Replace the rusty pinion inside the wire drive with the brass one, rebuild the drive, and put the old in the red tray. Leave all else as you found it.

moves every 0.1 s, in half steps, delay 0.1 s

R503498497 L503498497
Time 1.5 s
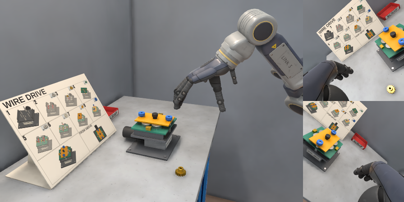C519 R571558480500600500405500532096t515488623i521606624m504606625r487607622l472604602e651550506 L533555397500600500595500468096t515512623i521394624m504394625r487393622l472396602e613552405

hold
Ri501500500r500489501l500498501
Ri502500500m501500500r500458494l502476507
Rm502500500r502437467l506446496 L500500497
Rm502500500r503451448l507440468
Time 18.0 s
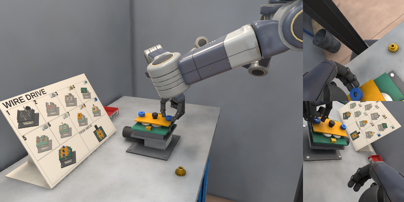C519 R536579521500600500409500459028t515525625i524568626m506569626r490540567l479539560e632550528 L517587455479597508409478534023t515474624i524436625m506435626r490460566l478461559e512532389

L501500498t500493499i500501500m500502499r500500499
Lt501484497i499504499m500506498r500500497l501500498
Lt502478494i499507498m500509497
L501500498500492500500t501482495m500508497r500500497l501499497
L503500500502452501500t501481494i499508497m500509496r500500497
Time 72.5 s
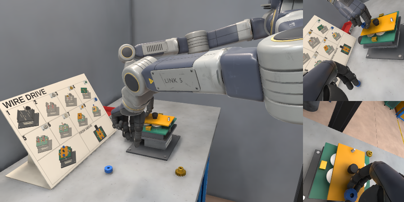C519 R490587466484597516570522432023t516528625i524565625m506566625r490543556l478542551e548522496 L487579394500600500541500409031t515476625i524430625m506430625r490460566l478461559e543513310

R503498500500502500500t500497500i499503500m500503500
R501498498500538500500e509502520
R501498498500586500500i500501500m500501500
R500498500500612500500
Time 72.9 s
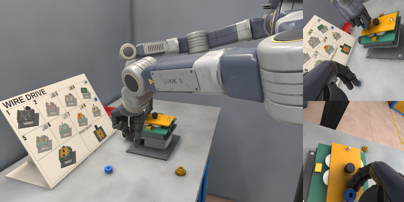C519 R490587466492597521536523409027t516525625i523567625m506568625r490543556l478542551e551523502 L487579394500600500541500409031t515476625i524430625m506430625r490460566l478461559e543513310

R499496502500616500500i500499500r500499501l500499501e542522565
R499496502499614502500
R499498502499610502500r500499502l500500501 L503498500
R499498502499606502500l501500501e532508539
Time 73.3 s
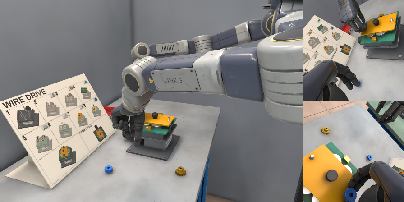C519 R490586466508597521464523410027t516525625i523567625m506568625r490542557l478541552e560528515 L487579395500600500541500409031t515476625i524430625m506430625r490460566l478461559e543513310

R500498503500602500500l501500501e525508526
R499498504500602500500r500500502l500500501
R499500504499602502500i500501500l500499502
R501500506499602502500r500500502
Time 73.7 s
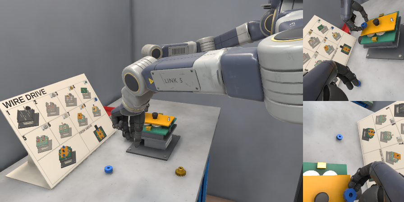C519 R489586466521597509411523461027t516525625i523567625m506568625r490542560l478541553e565530519 L487579394500600500541500409031t515476625i524430625m506430625r490460566l478461559e543513310

R502498504500604500500r500500502e490502487
R503498503500606500500l500500502
R503498505500610500500r500499503e474504466
R505500504500614500500r500499503
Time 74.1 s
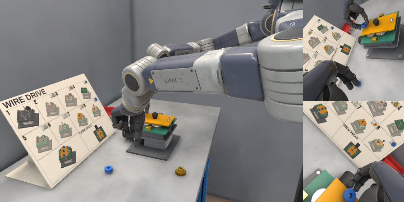C519 R489586466521597491410522537028t516525625i523567625m506568625r490541562l478540556e562531515 L487579394500600500541500409031t515476625i524430625m506430625r490460566l478461559e543513310

R506500505501616498500t499500500r500499503l500500502e466506444
R507500504501618498500e465502438
R507500504500618500500e466502434
R509500502498618499500r500500501l501499502e470504432
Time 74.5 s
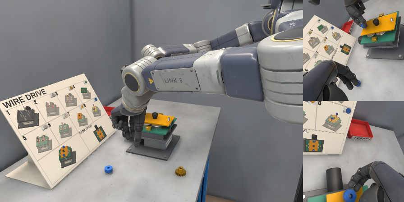C519 R489586467503597477483523596028t514525625i523567625m506568625r490540565l478540558e555533502 L487579394500600500541500409031t515476625i524430625m506430625r490460566l478461559e543513310

R510502500500616497500e473498432
R510502500501612498500e475494436
R508500499501576498500
R506500499500530500500
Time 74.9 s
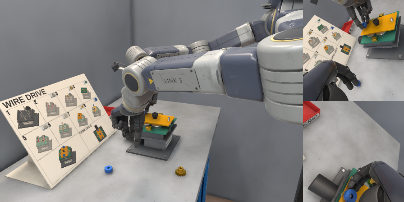C519 R490587466490597480545522587028t514525625i523567625m506568625r490540566l479539559e551532490 L487579394500600500541500409031t515476625i524430625m506430625r490460566l478461559e543513310

R503498503
R503498503
Rt501502500i501499501m500497500
R502498501500500500500i501497501m500495500
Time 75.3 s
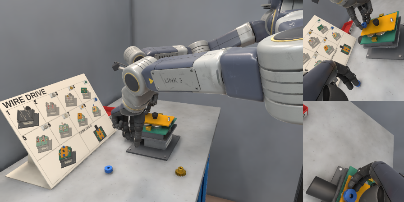C519 R490587467489597480547523585028t515525625i523567625m506568625r490540566l479539559e551532490 L487579395500600500541500409031t515476625i524430625m506430625r490460566l478461559e543513310

Ri500495500m500495500
Ri500493500m500495500
Ri500493500m500499500
Rt501509498i499497499m500497498
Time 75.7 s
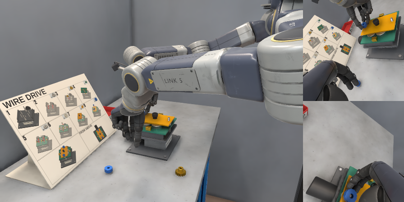C519 R490587467489597480547522585023t515525625i524562627m506563626r490540566l479539559e551532490 L487579395500600500541500409031t515476625i524430625m506430625r490460566l478461559e543513310

R503498500500496500500t502518495i498494497m500493496r500500497l500500498
R500498500500460500500t502521494i498492497m500492497l501500497
R497498503500414500500t502518495i499492497m500493497r500500497
R497498503499390502500i499491497r500500497l501501498e520500560
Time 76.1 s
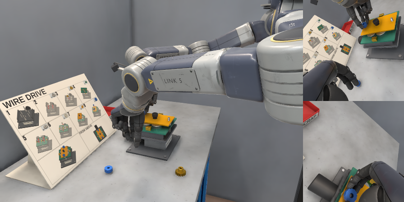C519 R490587466496597478517522596021t515527624i524563626m506563625r490540563l479539557e552533494 L487579394500600500541500409031t515476625i524430625m506430625r490460566l478461559e543513310

R497498503499384502500t502519494i499490496m500491496r500500497l500500498
R497498500500384500500t502521494i498489497r500500497l500500498
R498498499500384500500t501522493i498489497m500491497r500500497l500500498e529494560
R497498497500384500500t501523492i498489496l500501498
